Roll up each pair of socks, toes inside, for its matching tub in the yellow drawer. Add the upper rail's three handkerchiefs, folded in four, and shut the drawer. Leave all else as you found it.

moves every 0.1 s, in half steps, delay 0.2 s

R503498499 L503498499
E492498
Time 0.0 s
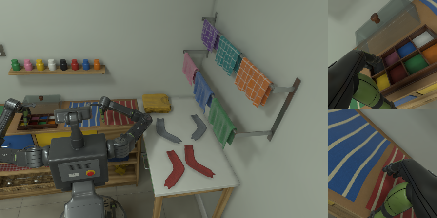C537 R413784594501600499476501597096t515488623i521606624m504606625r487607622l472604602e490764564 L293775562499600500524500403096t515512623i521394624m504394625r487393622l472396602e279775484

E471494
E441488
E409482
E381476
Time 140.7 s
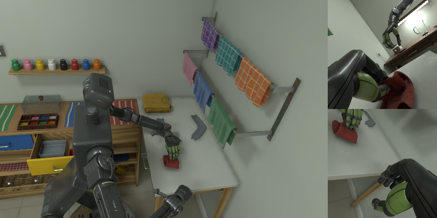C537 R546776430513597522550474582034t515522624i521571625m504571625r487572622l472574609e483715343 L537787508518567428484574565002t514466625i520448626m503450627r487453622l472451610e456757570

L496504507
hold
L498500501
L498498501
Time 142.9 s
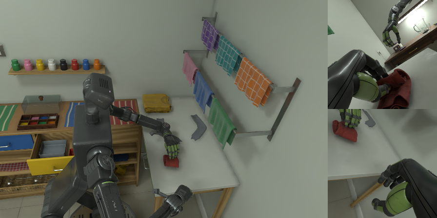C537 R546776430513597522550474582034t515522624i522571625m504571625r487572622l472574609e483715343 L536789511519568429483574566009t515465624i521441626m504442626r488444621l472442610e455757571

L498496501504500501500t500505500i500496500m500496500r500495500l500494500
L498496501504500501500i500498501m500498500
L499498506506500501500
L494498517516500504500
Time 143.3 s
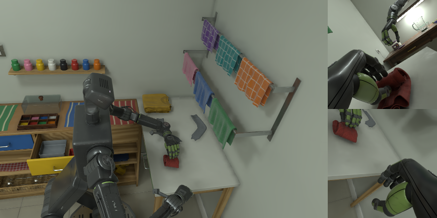C537 R546776430513597522550474582034t515522624i521571625m504571625r487572622l472574609e483715343 L536789511518570431482571568020t515471624i521435625m504436625r487436621l472434610e455756572

L491496527525500506500
L492494523529500507500
L494490515531500508500t500502500i500499500m500498500r500498500l500498500
L499476506531500508500
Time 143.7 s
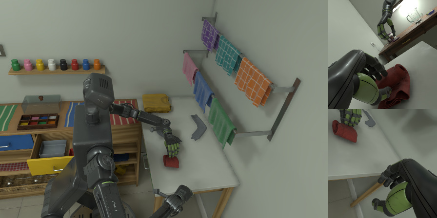C537 R546776430513597522550474583034t515522624i521571625m504571625r487572622l472574609e483715343 L535789515516580441480561577022t515472624i521435625m504435625r487435621l472432610e454753575

L500462500529500507500t500503500i500497500m500497500r500496500l500497500e518450525
L499458496529502507500e526446521
L500462494529502507500t500503500i500496500m500497500r500496500l500497500
L501468488529504507500
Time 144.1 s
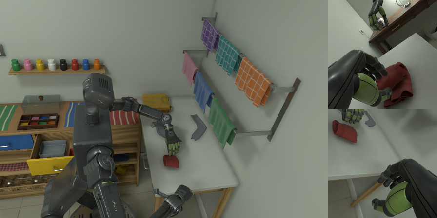C537 R546776430513597522550474583034t515522624i521571625m504571625r487572622l472574609e483715343 L535784517511592461477540589027t515474624i521433625m504432625r487432621l472430610e456744581

L502474482529506507500t500504500i500497500m500496500r500497500l500496500
L504476474529506507500i500498500
L506480468530506505500t500503500i500497500m500497500r500497500l500497500
L508484469528508505500r500498500
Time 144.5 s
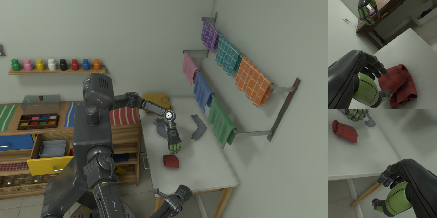C537 R546776430513597522550474583034t515522624i522571625m504571625r487572622l472574609e483715343 L535779515504598483478518596034t515477624i521429625m504429625r487428621l472426610e464734582

L505488470523508506500t501502500m500498500l500498500
L504492476517506504500
L502496482514506501500
L500498492
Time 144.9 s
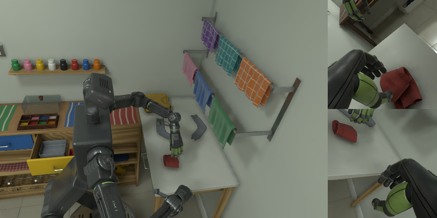C537 R546776430513597522550474582034t515522624i521571625m504571625r487572622l472574609e483715343 L537776509500600502483498599039t515480624i521426625m504426625r487426621l472423610e474728577

hold
L498496501
hold
hold
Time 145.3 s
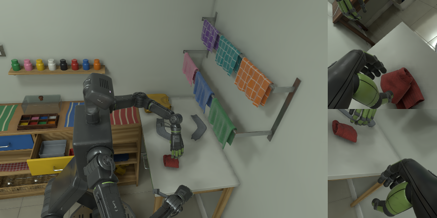C537 R546776430513597522550474583034t515522624i521571625m504571625r487572622l472574609e483715343 L537776507500600507485493599040t515480624i521426625m504425625r487426621l472423610e478727574

hold
L500502494504504501500
L499506487510508500500
L499510477518512502500
L500516473522514503500
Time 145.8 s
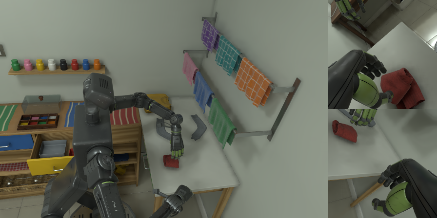C537 R546776430513597522550474582034t515522624i522571625m504571625r487572622l472574609e483715343 L537776506499600509487491599040t515480624i521426625m504425625r487426621l472423610e478727573

L501524471522516501500e538488456
L500532475520514501500
L498536485514510501500
L497542495
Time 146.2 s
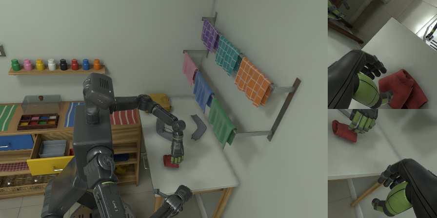C537 R546776430513597522550474582034t515522624i521571625m504571625r487572622l472574609e483714343 L538781501499597525498475597040t515480624i521426625m504425625r487426621l472423610e486725565

L498540500
L498536501
L498526501
L498518501
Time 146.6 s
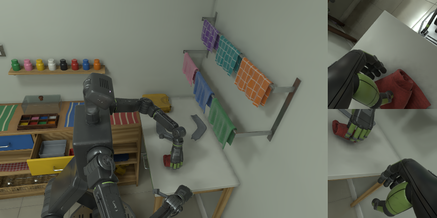C537 R546776430513597522550474583034t515522624i522571625m504571625r487572622l472574609e483714343 L538790500499596529501471596040t515480624i521426625m504425625r487426621l472423610e488728560

L498508500
L498502501
L498498501t499500500
hold
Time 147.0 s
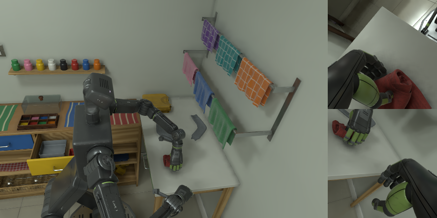C537 R546776430513597522550474582034t515522624i522571625m504571625r487572622l472574609e483714343 L538794500500596529501471596040t515481624i521426625m504425625r487426621l472423610e488730560

L498498501
L498500501
hold
L497502503
L497502503t500500501
L497502503
L500502502
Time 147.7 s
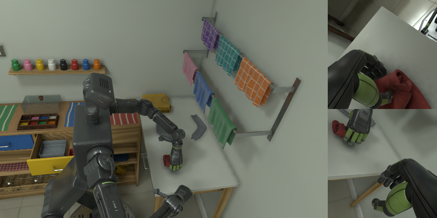C537 R546776430513597522550474582034t515522624i522571625m504571625r487572622l472574609e483714343 L538794500500596529501471596040t515481624i521426625m504425625r487426621l472423610e487730560

hold
L497502503
L497502503i499499500
Lt500500499
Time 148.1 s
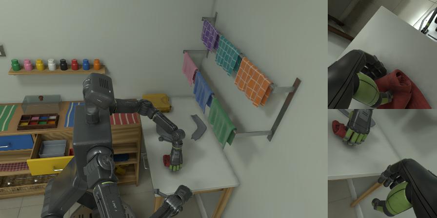C537 R546776430513597522550474582034t515522624i522571625m504571625r487572622l472574609e483714343 L538794500500596529501471596040t515481625i521427625m504425625r487426621l472423610e487730560

Li499498500
Li500498500
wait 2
Lt500496500i500503500m500505500r500505500l500503500
Li500504500
Lt500496500m500505500r500505500l500503500
Lt500496500i500504500m500505500r500505500l500504500
Lm500505500r500505500
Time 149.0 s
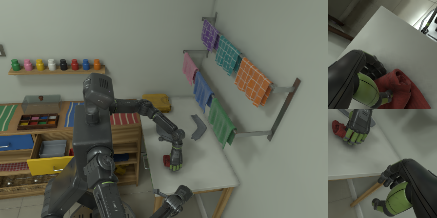C537 R546776430513597522550474582034t515522624i522571625m504571625r487572622l472574609e483714343 L538794500500596529501471596035t515479624i521429625m504429625r487429621l472425610e487731560

Lt500496500i500503500m500505500r500505500l500504500
L498502501t500495500i500503500m500505500r500505500l500505500
Li500503500m500505500r500505500l500506500
Lt500494500i500503500m500505500r500505500l500506500
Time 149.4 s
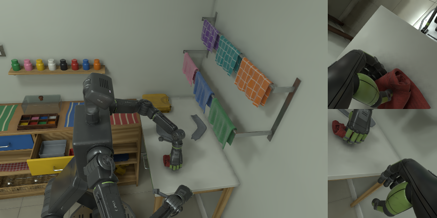C537 R546776430513597522550474583034t515522624i522571625m504571625r487572622l472574609e483714343 L538795500500596529501471596029t515477624i521433625m504435625r487435621l472429610e487731560

Lt500499500i500504501m500505500r500505500l500506499
Lm500505500r500505500l500507499
Li500505500m500506500r500505500l500506500
Li500507499m500506499r500505500l500505500
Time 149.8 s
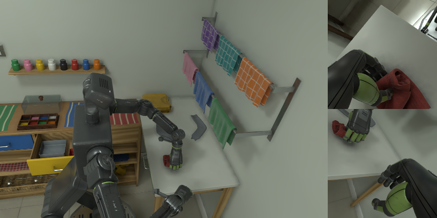C537 R546776430513597522550474582034t515522624i522571625m504571625r487572622l472574609e483714343 L538795500500596529501471596024t516477625i521436625m504440626r487441622l472437609e487731560

Li500507499m500506499r500505500l501505500
Li500506500m501506500r500505500l501505500
L498500501i500505500m501505500r500505500l500505500
Li500505500m500506500l500505500
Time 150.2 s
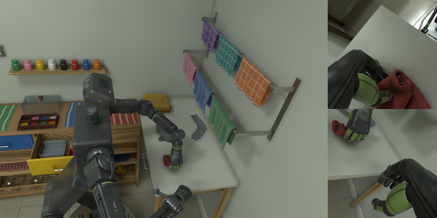C537 R546776430513597522550474582034t515522624i521571625m504571625r487572622l472574609e483714343 L538795500500596529501471596019t516478625i521443625m503446625r487448622l472444609e487731560

L498502501i500506499
Li500506499
Lt500487498i500503499m501503498
Lt500478495i499507497m501505497
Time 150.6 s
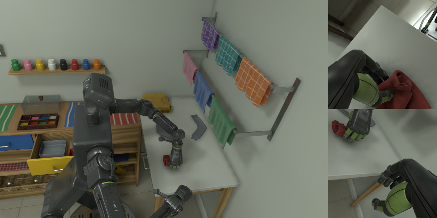C537 R546776430513597522550474582034t515522624i522571625m504571625r487572622l472574609e483714343 L538795500500596529501471596014t516479625i521448626m504452626r487452622l472450609e487731560

Lt501471492i499510495m501507496
Lt502473492i499511495
hold
Lt502475492r500501500
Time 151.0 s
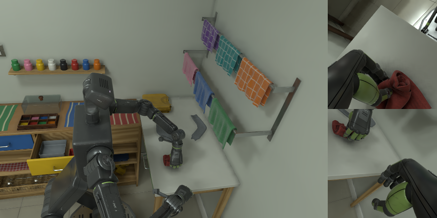C537 R546776430513597522550474583034t515522624i522571625m504571625r487572622l472574609e483714343 L538795500500596529501471596007t516474624i521451625m504452626r487452622l473451609e487731560

Lt501475492i498512495
hold
Lt502475492
Lt502474492
L498500501i501513495
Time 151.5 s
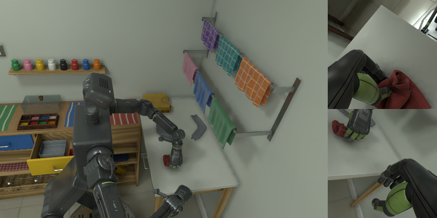C537 R546776430513597522550474582034t515522624i521571625m504571625r487572622l472574609e483714343 L538794500500596529501471596006t515472624i519450625m504452626r487453622l473451609e487730560

L497494503494498499500
L496486507488496499500
L497478512480494499500t502474492
L497472514474494498500
L496472516471492499500i498513494
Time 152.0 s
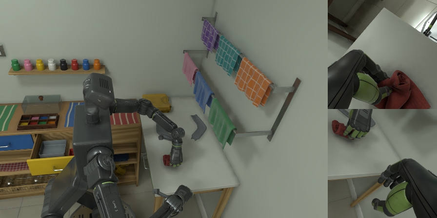C537 R546776430513597522550474582034t515522624i522571625m504571625r487572622l472574609e483714343 L538792501500597524499476597004t516471625i522451625m504452626r487453622l473451609e486731562

L496472516471492499500i498514494
L496476517472492497500t501474491
L496480516472492497500i493512495
L494484515471492499500
